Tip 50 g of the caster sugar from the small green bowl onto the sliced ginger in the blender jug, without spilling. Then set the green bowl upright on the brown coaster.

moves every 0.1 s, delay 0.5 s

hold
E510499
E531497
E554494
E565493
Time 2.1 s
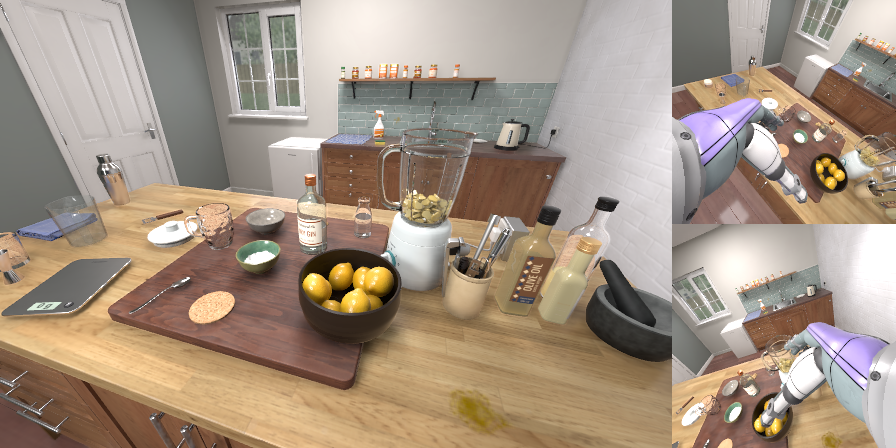C528 R541471297440561552563496578096t515488623i521606624m504606625r487607622e609491234 L420471285565568534560482422096t515512623i521394624m504394625r487393622e388491201 E486528

E553494
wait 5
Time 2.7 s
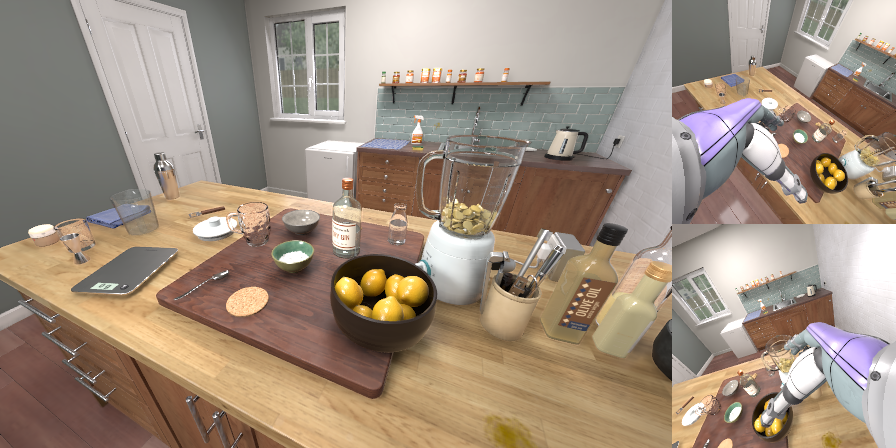C527 R552471289450561561575496566096t515488623i521606624m504606625r487607622e608491215 L431472297570568523546482413096t515512623i521394624m504394625r487393622e385491220 E496527

hold
L500506503502500500500t500499500i500501500m500501500r500501500
L500514507505500501500t500494501i500506501m500507500r500507500
L499526512509499501500t500489501i500511501m500512500r500512500
L499535516512499501500t500485501i500514501m500512500r500512500
L499544520515499501500t500487500i500512500m500512500r500512500
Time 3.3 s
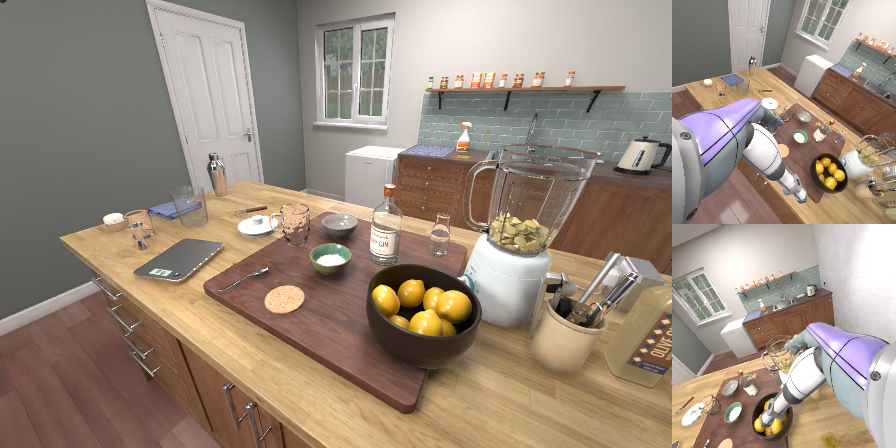C526 R558471282457561566582496557096t515488623i521606624m504606625r487607622e606492202 L439472304572568515536482408096t515512623i521394624m504394625r487393622e385492232 E502526

L500548521516499502500t500488500i500511500m500512500r500512500
L501550521518499502500t500487500i500511500m500512500r500512500
L500548519518500502500t500487500i500512500m500512500r500512500
L500549518518500502500t500497500i500501500m500501500r500506500
L500548517518499502500t501486498i500507499m500504499r500505500
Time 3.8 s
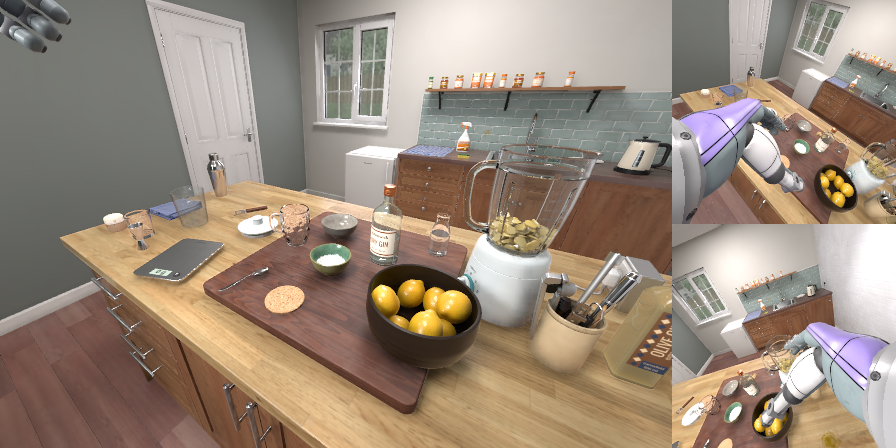C526 R558471282457561566582496557096t515488623i521606624m504606625r487607622e606492202 L439484310571566525537496407077t515499624i521408626m504406625r488406622e379501232 E502526

L502549516519499502500t500499500i500504500m500504500r500503500
L503548515519499503500t500498500m500505500r500503500
L507548517517499505500t499501500i500501500m500500501e504537493
L511546519514499507500t501486498i500507499m500502500
L514538517510500507500t500501500i500500499
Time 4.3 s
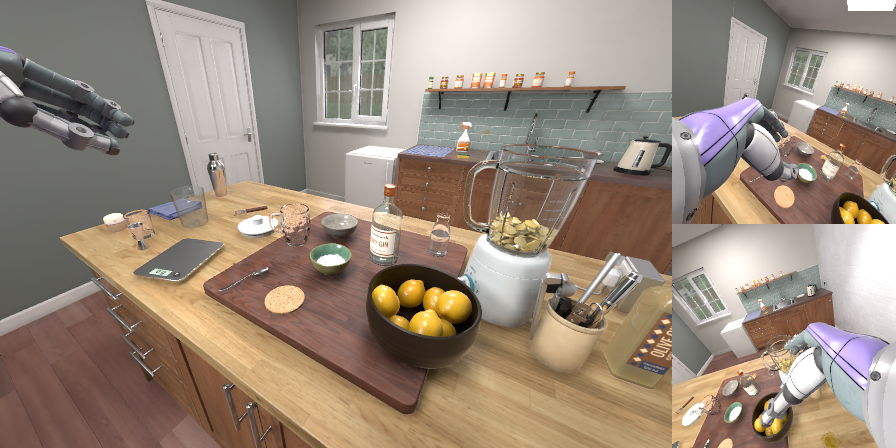C526 R558471282457561566582496557096t515488623i521606624m504606625r487607622e606492202 L439509321568557546537527411049t515484624i521421626m504420625r488422622e371529233 E502526

L514527515506501506500i500499501e499489510
L513522513504500506500t499508501i500496501
L512521513504500507500e502502516
L515521516503500508500e509527524
L519522519501501509500e515538530
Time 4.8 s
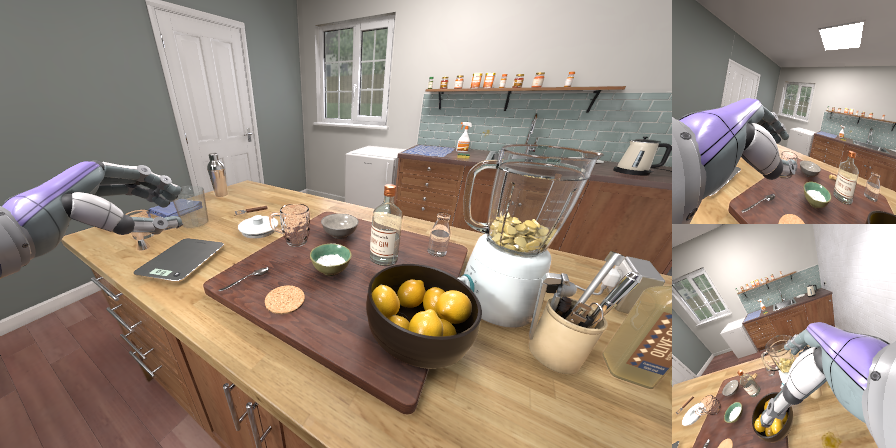C526 R558471282457561566582496557096t515488623i521606624m504606625r487607622e606492202 L442531330564546561535553423037t515477624i521427625m504423626r488425622e372551231 E502526

L523523520499501509500e518535532
L528525524498501512500
L533526528497501515500
L535527531497501516500
L536528532497501516500
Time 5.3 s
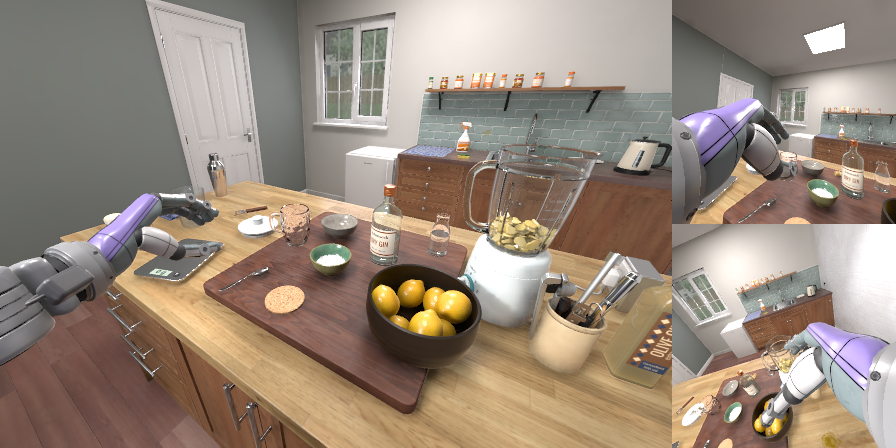C526 R558471282457561566582496557096t515488623i521606624m504606625r487607622e606492202 L450545339559549565527564428040t515481624i521426626m504426625r488425622e373553239 E502526

L535528532497501516500
L534528532497501517500
L533529533497500517500
L532529533496500517500e538499535
L530526532497501516500e536495531
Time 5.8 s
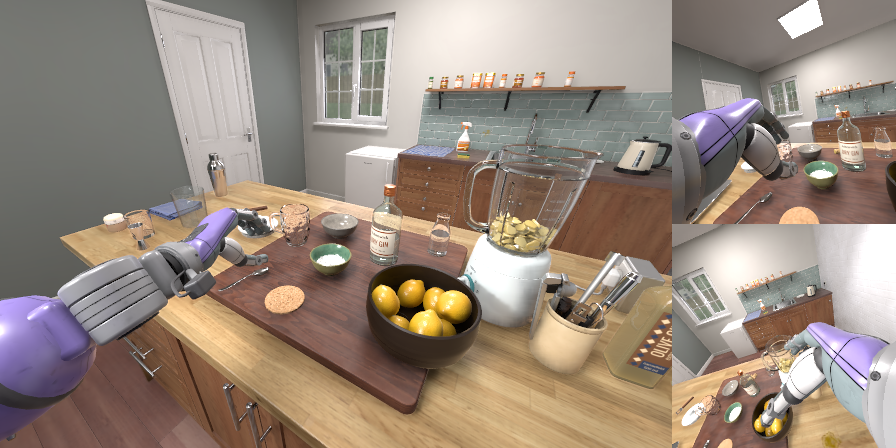C526 R558471282457561566582496557096t515488623i521606624m504606625r487607622e606492202 L466559352546564561509565425040t515481624i521426626m504426625r488425622e386569259 E502526

L525522528497501515500
L518517521498500511500
L510512513499500506500
L504506506499500503500
hold
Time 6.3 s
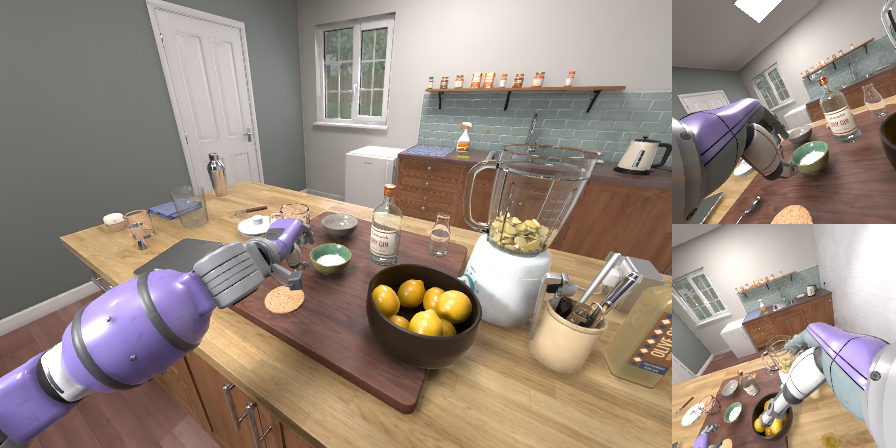C526 R558471282457561566582496557096t515488623i521606624m504606625r487607622e606492202 L483574369525579556489560421040t515481624i521426626m504426625r488425622e406573279 E502526

hold
L499501500
hold
hold
hold
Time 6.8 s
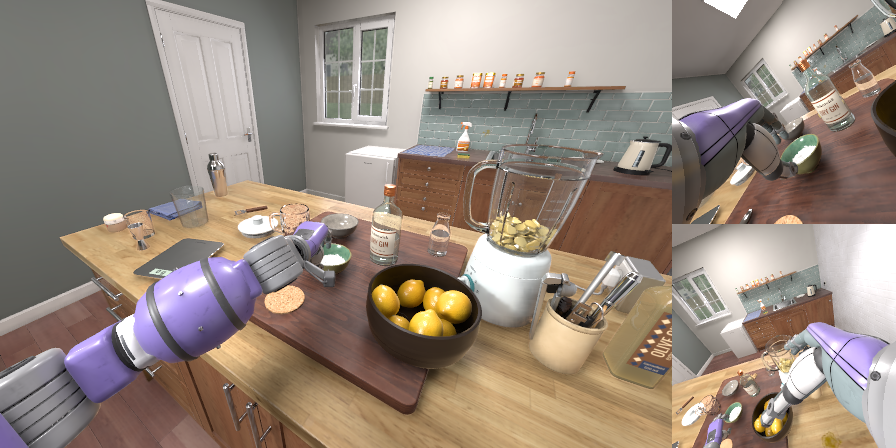C526 R558471282457561566582496557096t515488623i521606624m504606625r487607622e606492202 L490581377514583554479556420040t515481624i521426626m504426625r488425622e418571288 E502526

L499500500
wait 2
L500501501t500499500i500502500r500501500
L501505504m500501500r500502500
L502511509501500500500t500497500i500504500m500503500r500503500
L503519516t500497500m500501500r500504500
L503527521501500499500t501488498i500507498m500503499r500506500
L503529520501500499500t500497500i500504500m500504500r500504500
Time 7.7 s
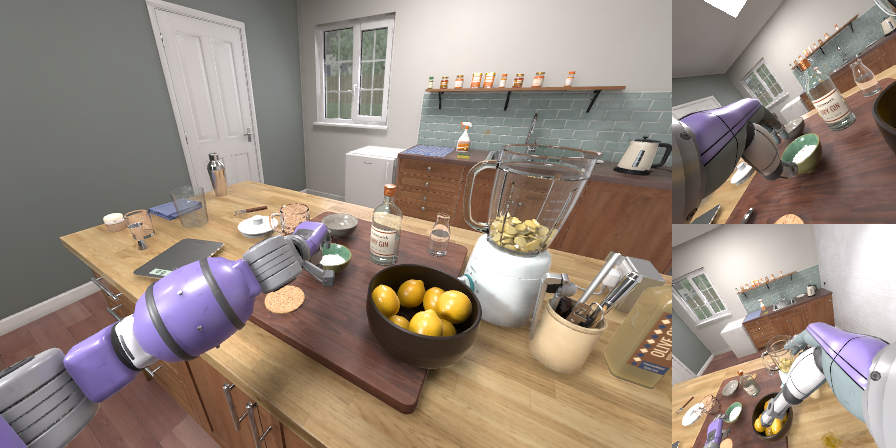C526 R558471282457561566582496557096t515488623i521606624m504606625r487607622e606492202 L489581377514583554479556420040t515481624i521426626m504426625r488425622e417571288 E502526

L503529516t500497500i500504500m500505500r500504500
L503523511t499500501e511506501
L502518507t500498500m500501500r500503500e508504500
L501513505t501488497i500507498m500503499e506504499
L500512503t500499500i500501500m499500500e505504499
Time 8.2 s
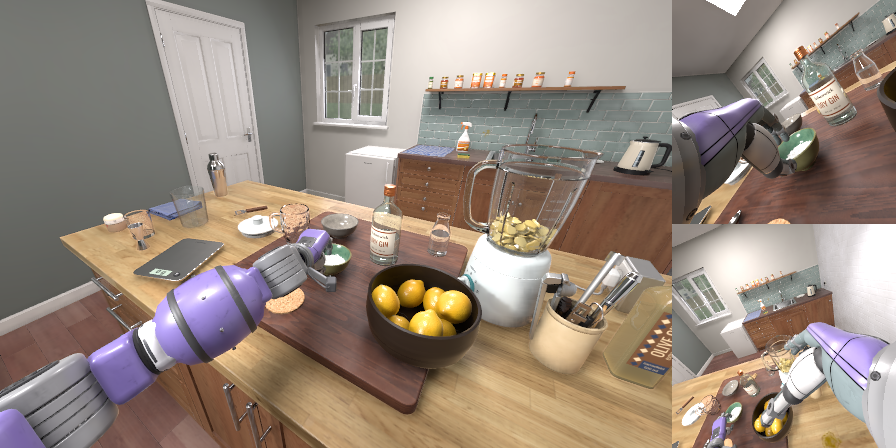C526 R558471282457561566582496557096t515488623i521606624m504606625r487607622e606492202 L490590385514582555480557420028t515473624i521432625m504428625r488431622e422574288 E502526

L500508502t500492498i500505499m500503499e503503499
Lt501488496i500507498m500504499r500503499e501501500
L500500500m501505499
Lt501489496i500507498m500504499
Lt502484493i499511496m500505498r500503499
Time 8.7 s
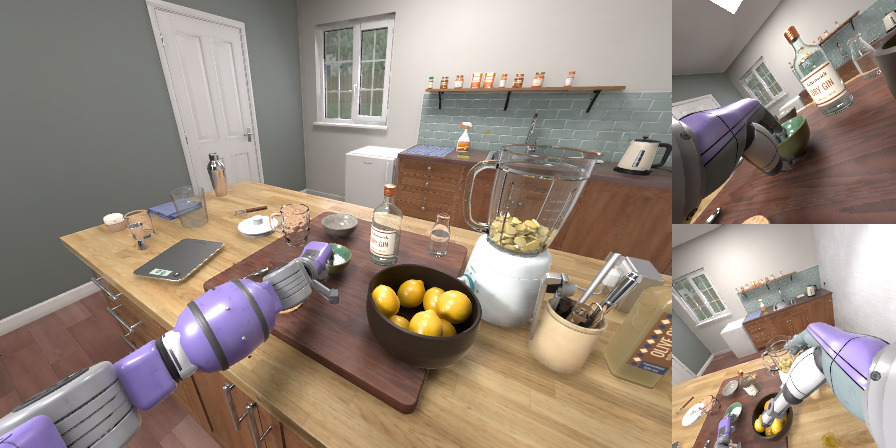C526 R558471282457561566582496557096t515488623i521606624m504606625r487607622e606492202 L491600389515582555480557421020t515470624i521436625m504433625r488434622e427577288 E502526

L500500500t502479490i499514495m500506498r500504499
Lt502478489i499515494m500506498
L500499500i499516493m500505499r500505499
L500494500t502478490i499518493m500505499
L500488500t502478489
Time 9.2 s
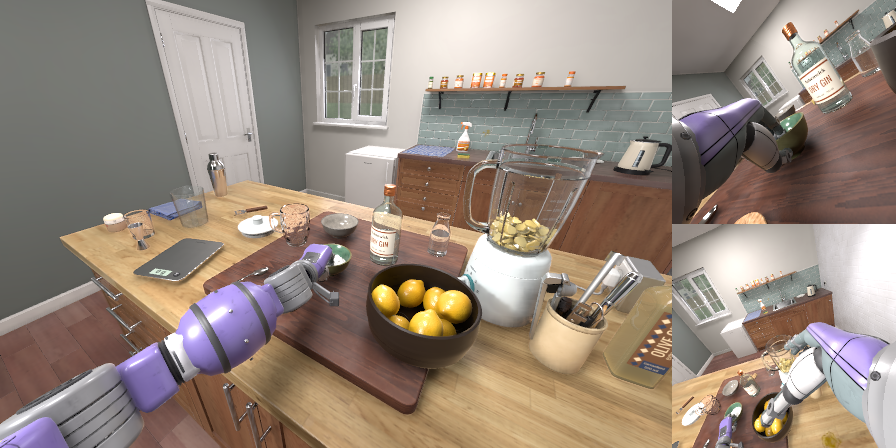C526 R558471282457561566582496557096t515488623i521606624m504606625r487607622e606492202 L492602389514582555480557420003t516459620i521442623m504439623r488436621e428578288 E502526

L500481500t503477489i501519492m501505498r501504499
L500476500i501521491m501507498
L500476500501500500500
L499482500t500475487
L500491500
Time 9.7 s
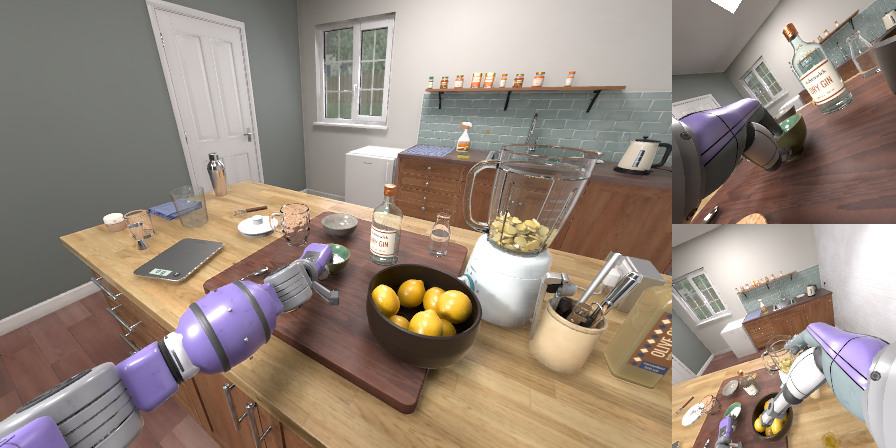C526 R558471282457561566582496557096t515488623i521606624m504606625r487607622e606492202 L491601389514582555480557420000t516457620i519443624m504443623r487438621e428577288 E502526

hold
hold
hold
hold
hold
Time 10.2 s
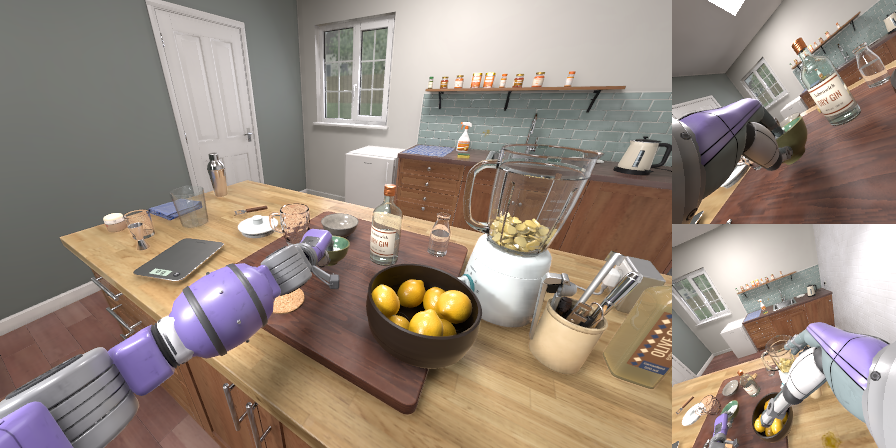C526 R558471282457561566582496557096t515488623i521606624m504606625r487607622e606492202 L491591390514582555480557421000t517457621i520443625m505444624r488439621e426573290 E502526

hold
L501499499
hold
hold
hold
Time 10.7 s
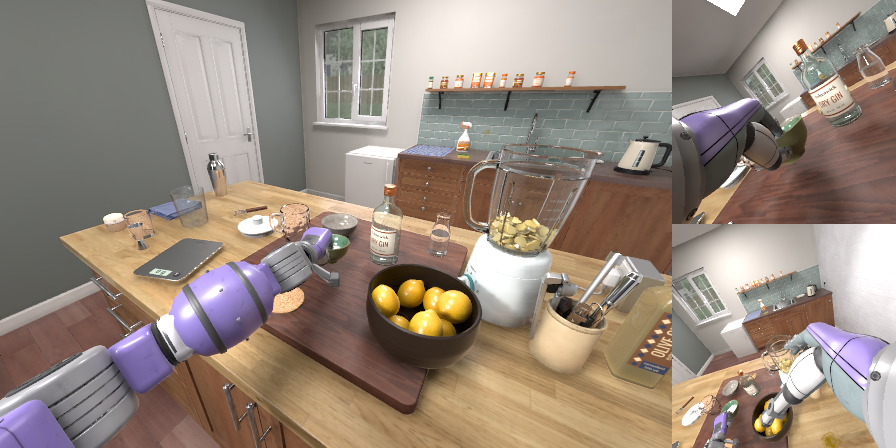C526 R558471282457561566582496557096t515488623i521606624m504606625r487607622e606492202 L491590390514582555480557420000t517457621i519442625m505444624r488439621e426573290 E502526

L493499499501499500500t501476488i500522490m500506496r500502500e494498499
L485499498501498500500
L472499497501496500500
L463500496500494500500i498521490r500504499
L454500495500493500500
L450500494500493500500e470498485
